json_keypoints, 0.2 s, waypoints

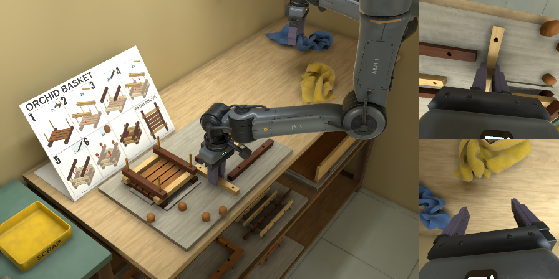R 335 -375 174, 0 0 -100, 0 100 0, 94. L 359 299 32, 0 0 -100, 30 96 0, 17. Base. Camera -20 1189 958, 32 -71 -63, -91 -41 0
{"right": {"points": [335.4, -374.9, 293.6, 335.4, -431.9, 173.6, 335.4, -317.9, 173.6]}, "left": {"points": [359.3, 299.3, 151.5, 364.7, 316.8, 31.5, 353.8, 281.5, 31.5]}, "base": [0.0, 0.0, 0.000]}

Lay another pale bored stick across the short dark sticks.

{"left": {"points": [359.2, 299.3, 159.0, 362.2, 308.7, 39.0, 356.3, 289.6, 39.0]}, "base": [-0.1, 0.0, 0.000]}
